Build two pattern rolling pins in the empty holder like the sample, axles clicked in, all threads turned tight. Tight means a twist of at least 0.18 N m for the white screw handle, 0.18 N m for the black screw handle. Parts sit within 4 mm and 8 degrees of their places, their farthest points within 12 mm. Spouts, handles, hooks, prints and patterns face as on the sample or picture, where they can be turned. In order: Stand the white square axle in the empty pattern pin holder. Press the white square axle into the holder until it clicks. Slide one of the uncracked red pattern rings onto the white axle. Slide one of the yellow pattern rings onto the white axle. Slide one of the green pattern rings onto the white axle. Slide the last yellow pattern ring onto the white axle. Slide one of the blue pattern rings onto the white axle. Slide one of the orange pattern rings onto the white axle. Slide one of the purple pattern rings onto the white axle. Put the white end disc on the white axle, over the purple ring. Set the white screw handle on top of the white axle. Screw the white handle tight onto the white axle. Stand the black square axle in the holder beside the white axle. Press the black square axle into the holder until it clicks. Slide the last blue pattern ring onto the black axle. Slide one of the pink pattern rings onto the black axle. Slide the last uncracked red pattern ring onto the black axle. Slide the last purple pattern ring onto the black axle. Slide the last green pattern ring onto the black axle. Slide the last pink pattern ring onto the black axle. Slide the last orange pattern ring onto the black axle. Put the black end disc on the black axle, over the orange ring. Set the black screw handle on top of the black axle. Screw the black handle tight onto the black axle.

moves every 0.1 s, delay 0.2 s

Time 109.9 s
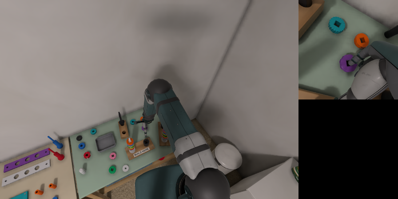C552 R493748375501592460484540590053t515500624i515593626m507544574e511605344

R497507512520477499500t500503500i500498500
R497514512522476497500t500507500i500494500m500500498
R496514512522478496500t499500500i500500499m499500500
R497512509518483496500t500504500i500496500m499500500
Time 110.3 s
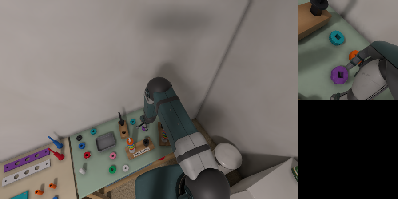C552 R492749381512599489456515588039t515510624i515584626m507544574e510607343

R498509506513489497500t500501500m500500501
R499504503507494498500t501503500i500496500
R500501501t500499500i499500500
Rt500500499
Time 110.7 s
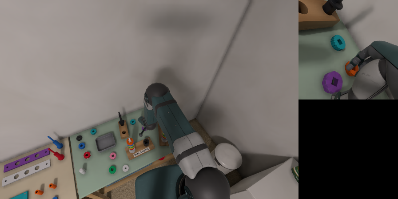C552 R491752385516598512440501580035t515513624i515580626m506544574e509613344

Rt500499500i500501500
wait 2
R500507501500501501500t500501500
R501515501499502502500
R501519501499502501500
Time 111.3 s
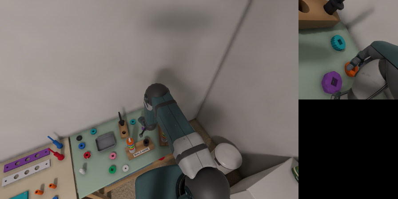C552 R491753386516598512440500580035t515512624i515581625m506544574e509614344

R500518500500501501500
R500511500
R500504500
hold
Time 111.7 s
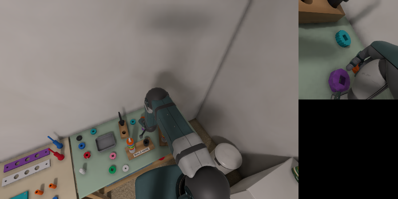C552 R492760386515598510442500581035t515513624i515581625m506544574e510621344

hold
Rt500505500i500495500
hold
Ri500495500
Rt500504500i500495500
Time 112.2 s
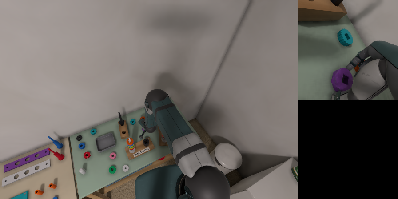C552 R492761386515598511442500581031t515515624i515578625m506544574e510622344

hold
Rt500501500i500498500
Rt500505499i501494499m500500499
Rt500509498i501491498m500500497
Rt500510498i501490498
Rt501511498i501490498m500500497
Rm500500497
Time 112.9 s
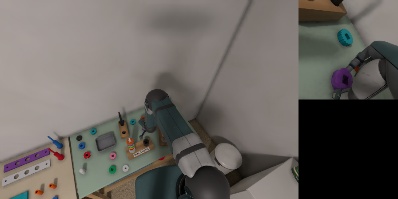C552 R492761386515598511442500581026t515518624i515574625m506544572e510622344

Rm500500497
Rm500500497
R500500500499501500500
R501500500498504502500t500510499m500500497
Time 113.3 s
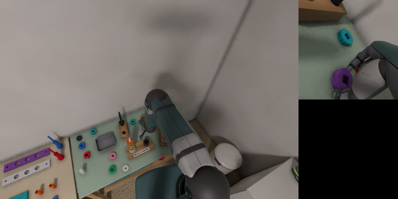C552 R492761386515598511442500581026t516518624i515574625m506544568e510622344

R501500501497508505500
R502500501495515509500m500500497
R502500501494520513500
R503500501495523515500
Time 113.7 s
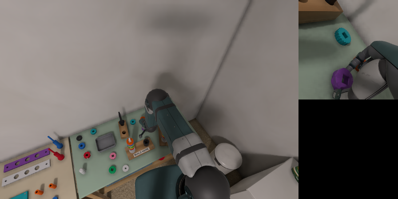C552 R492761386508600504453500588026t515518624i515574625m507544565e511622344

R503500501495523516500m500501499
R503500500496523516500
R504501499498523517500
R504502499500522518500
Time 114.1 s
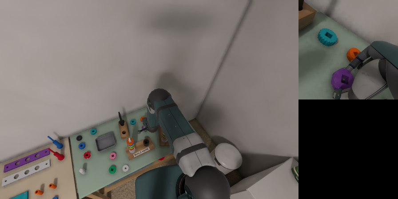C552 R492760386484599498487500599026t515518624i515574625m506545563e513622345

R503502499501521518500
R503501499501516514500
R502501499502510509500
R501501499501505505500
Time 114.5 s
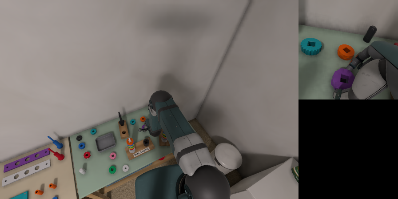C552 R492761386461592506516500599026t515518624i516574625m506545563e514626345

Rt501508499i500492499
R500500500t500503500i500497500
Rt500499500i500501500
Rt500497500i500503500
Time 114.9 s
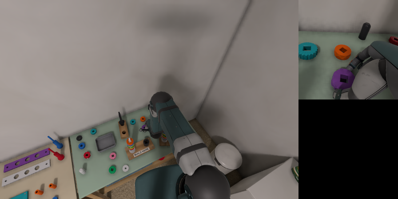C552 R492761386457590509521500598027t515518624i515574625m506545563e515627345

Rt500496500i500504500
hold
Rm500499504
R500500500i500501500m500498507
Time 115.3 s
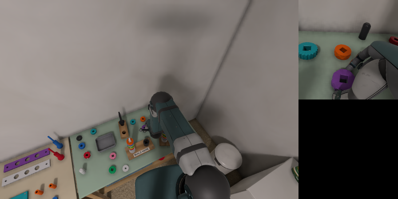C552 R492761386457590509521500598032t515514624i515578625m506545563e515627345

Rt501506500i500495500m500499510
hold
Ri500495500
Rt500501500i500499500
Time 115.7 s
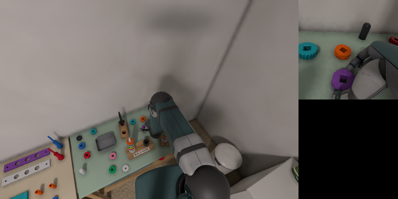C552 R492761386457590509521500598027t515517624i515576625m507543573e515627345

Rt500504499i501495499
Rt500509499i501491499m500500497
R500499500t500510498i501490498
R500493500t501511498i501489498m500500497
R500485499m500500497
R498472495500499500500m500500497
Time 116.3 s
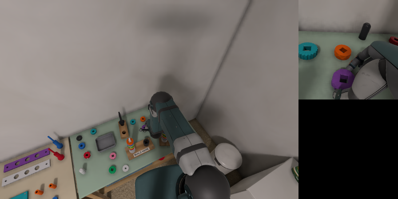C552 R492759386457590509521500598025t515518624i515574625m507544570e515626345

R495462489500498500500m500500497
R490456481500497500500
R486455474500495500500m500500497
R484456470500494500500
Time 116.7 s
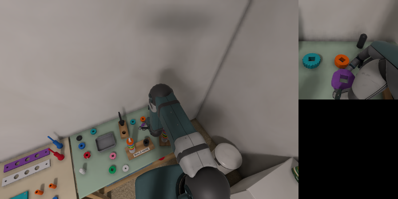C552 R490744381457590508518500598025t515519624i515574625m507544567e512610345

R484456468500494500500
R483456468500493500500m500501498
R483456468499493500500
R483456468499493500500
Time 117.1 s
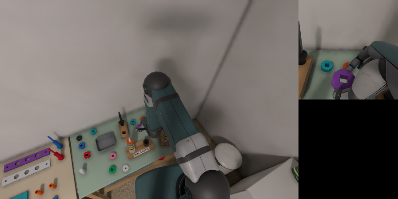C552 R484725368457590504509500600026t515519624i515574625m507544565e507591338

R482457467500493501500
R481462464500492501500
R480469463500491500500
R482483467499491500500
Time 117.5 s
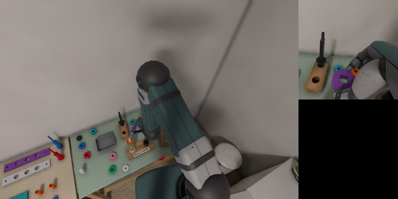C552 R478706353456590499498500600026t515519624i515574625m507545564e503572327

R485498473499493500500
R490508484500495500500
R495513493
R498509498
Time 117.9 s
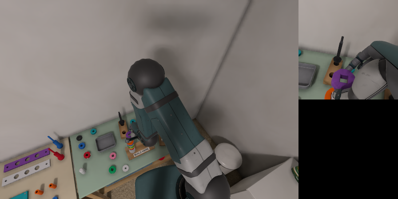C552 R472703342457590495487500599026t515519624i515574625m507545564e498569321

hold
hold
R500507499500499499500
R499515500
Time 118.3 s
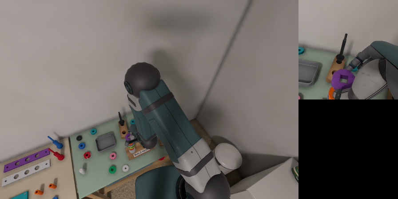C552 R472706341457590494487500599026t515519624i515574625m507545564e497572322

R499521501500499499500
R500523500
R501518500
R501511500t500508499i500492499m500500499
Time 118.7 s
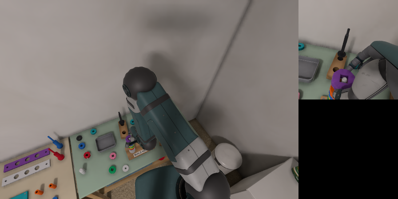C552 R472715341458591493485500599026t515519624i515574625m507545564e494580325

R501505500t500503500i500497500
Rt500499500i500501500m500500501
Rt500497500i500503500m500500501
R500500500t500495500i500505500
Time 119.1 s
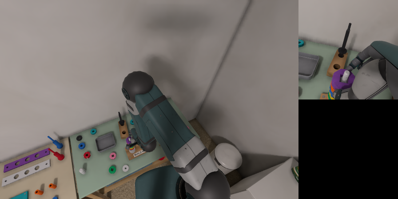C552 R472717341458591494485500599027t515518624i515575625m507545563e493584327

Rt500494500i500506500m500499504
Rt500496500i500504500m500499507
Rm500499507
Rm500500506
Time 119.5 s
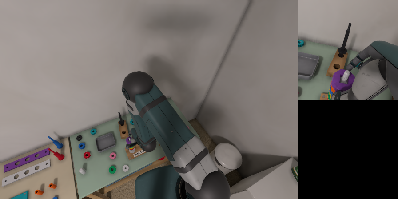C552 R472717341458591494485500599035t515512624i515581625m507544568e493584327

hold
hold
R500494500m500500501
R499486499500499500500t500501500
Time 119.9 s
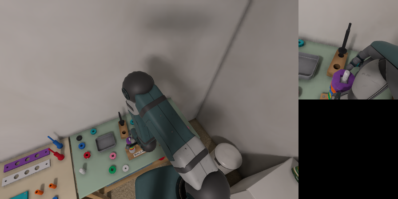C552 R472717341458591494485500599036t515512624i515581625m507544573e493584327

R495480494500496498500
R489478488501492496500i500499500
R478488478502485494500t501505500i501495500m500500499
R470504469503478492500t500501500i500499500m500500501
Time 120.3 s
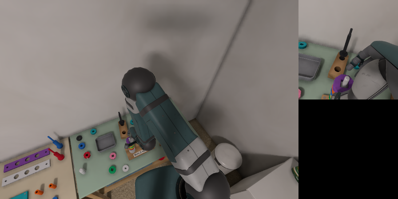C552 R468709337463592491476500597035t515512624i515581625m507544574e494575322

R471520466504477491500
R478533467503480492500
R489543471502486495500
R499548477502491497500
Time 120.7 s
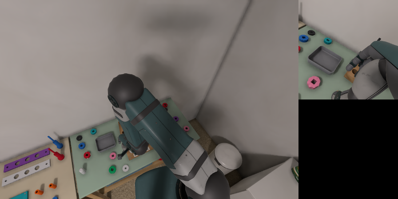C552 R459717325477596487449500586033t515514624i515580625m507543575e483579314

R505551481501494498500
R506551482501495499500
R506547484501495499500
R506541486501496499500
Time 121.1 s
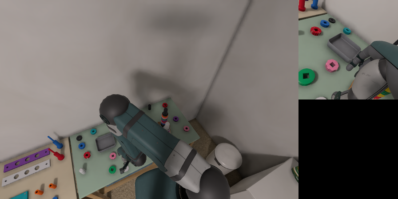C552 R460739316482597486440500580033t515514624i515580625m507544575e473603314

R504529490500497499500
R503517494
R502508498500499500500
hold
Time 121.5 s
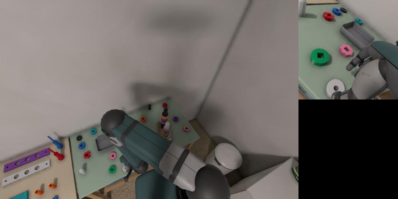C552 R462753311484598486436500577033t515514624i515580625m507544575e471617313

hold
hold
R500506500500500500500
R500514501
R501518501
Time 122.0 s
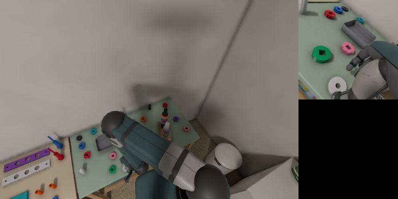C552 R462754311484598486436500577033t515514624i515580625m507544575e471619313

R501517500
R501510500
R500503500
hold
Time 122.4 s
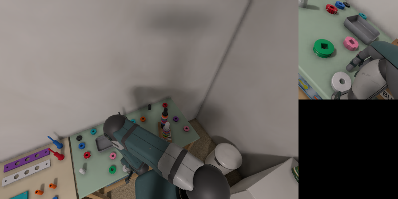C552 R463761311484598486436500577033t515514624i515580625m507544575e472626313

Rt500506500i500495500
Rt500510500
Rt500504500i500495500
Rt500503500i500495500
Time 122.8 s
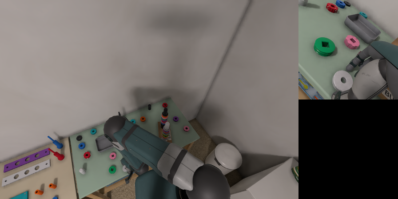C552 R462761311484598487436500577028t515517624i515577625m507544575e472626313

Rt500503500i500495500
hold
Rt500499500i500499500
Rt500504499i501495499m500500499
Rt500508499i501491499m500500497
Rt500511498i501490498
Rt501510498m500500497
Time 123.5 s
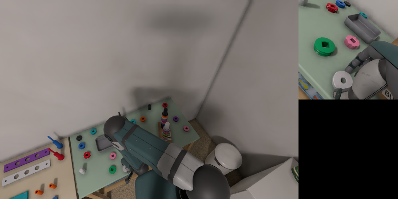C552 R462761311484598487436500577023t515520624i515572625m507544573e471626313

Rt501511498i501489498m500500497
Rm500500497
Rt501509499i501491499m500500497
Ri501491498m500500497
R500499500t501508499i501493499m500500497
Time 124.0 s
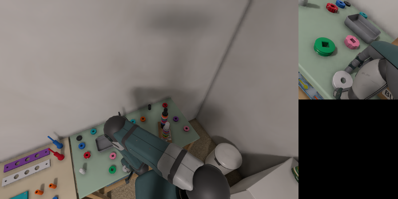C552 R462761311484598487436500577022t515521624i515571625m507544569e471626313

R500493500i501492499m500500497
R500484501t500505499i500495499
R501470502500501500500m500501499
R501456504m500501501
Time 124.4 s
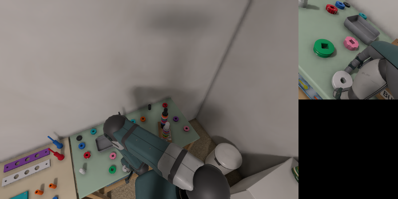C552 R462758311484598487436500577023t515520624i515572626m507544565e471622313

R502447507500502500500t500506499m500500501
R503444509500503500500t500508499i501494499
R504443510500504500500t500509499i501493499m500500499
R504443512500504500500t500510499i501491499m500501498
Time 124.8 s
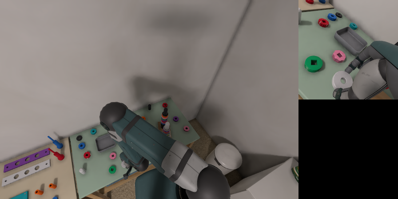C552 R463736314483598487438500579023t515520624i515572625m507544566e474600314

R506446519500506500500i501490498
R509451527500508500500t501511498i502489498m500500498
R512459536500510499500m500500499
R513468542500511499500
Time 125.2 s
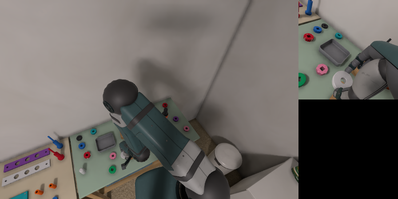C552 R466712323482598489446500584023t515521625i515571626m507545564e486574314

R512481539500510500500t501509498i501491498
R510492532500508500500t501510498i501490498
R507504519500505500500t501509498i501491498
R504512509t500506499i500494499
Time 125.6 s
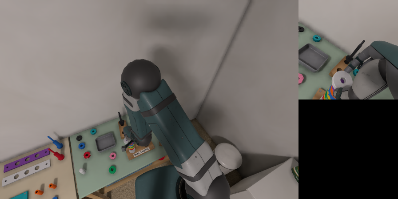C552 R470703339481598491459500591023t515521624i516571626m507545563e498564316

R502510503t501505499i500495499m500500501
Rm500499502
R501500500500500500500m500499503
hold
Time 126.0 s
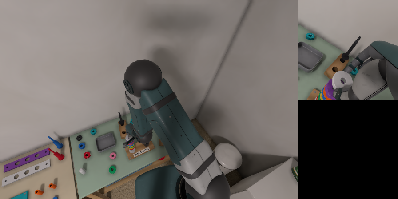C552 R471706341481598492460500592023t516520624i515572625m507545564e498567318

hold
R500505502
R499510502
R499513502
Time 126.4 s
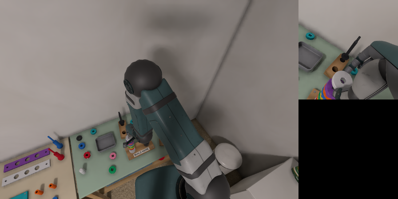C552 R471707341481598492460500592023t516520624i515572625m507544566e497568319

R500515500
R501512500
R500508500
R500504500
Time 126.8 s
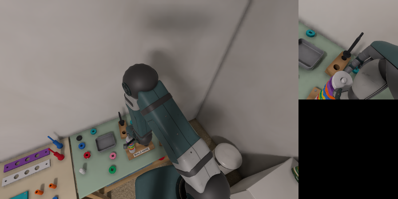C552 R471713342481598492460500592023t516520624i515571625m507544566e495574322

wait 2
Rt500503500i500498500
Rt500499500i500499500
Rt500498500i500502500
Rt500496500i500504500
Rt500493500i500509500m500500502
Rt500495500i500507500m500500505
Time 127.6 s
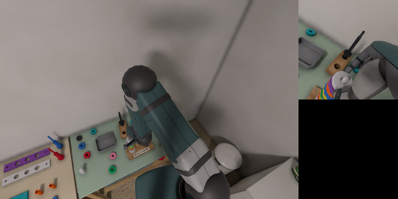C552 R471714342481598492460500592026t516518624i515573626m507544566e495575322

Rt500498500m500500506
Rm500500505
hold
Rm500500502
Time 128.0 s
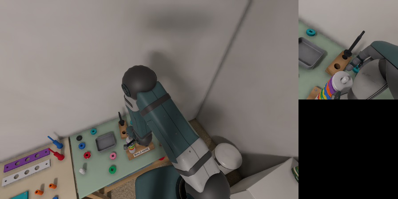C552 R471714342481598492460500592034t515513624i515580626m507544572e495575322

hold
hold
R501493500
R500486500
R499478499500499500500
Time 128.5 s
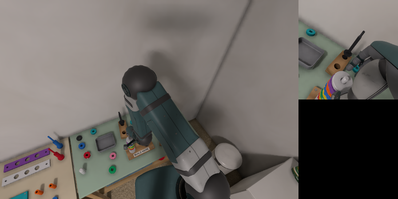C552 R471712342481598492460500592034t515513624i515580626m507544574e495573322

R496475498501497499500
R490485496502494498500
R484499493502491498500
R479512491503489497500
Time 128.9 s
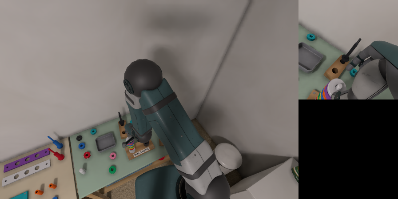C552 R469704341483598492456499590034t515513624i515580626m507544574e497565317

R478521490503488497500
R478529489504488497500
R479533490504488498500
R484527492503491498500
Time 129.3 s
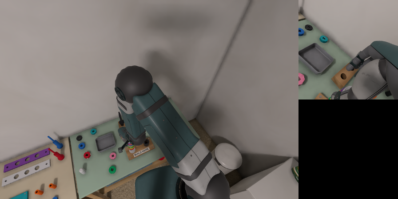C552 R460713337488599495441498581034t515513624i515580626m507544574e489573316

R490517495501495499500
R496507497501498500500
hold
hold
